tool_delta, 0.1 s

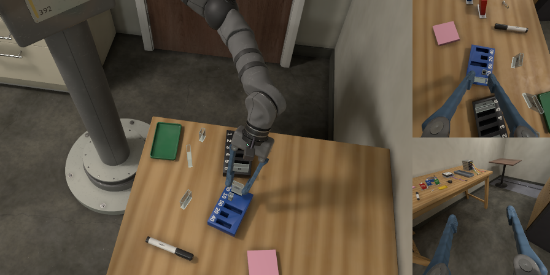R -786 904 413, 46 37 -81, -84 -13 -53, 124. L 76 1025 489, -24 86 -44, -89 -1 45, 32. Camera 1103, -1 85 53, 100 1 0

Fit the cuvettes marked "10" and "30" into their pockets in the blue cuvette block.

L498500503500500500494
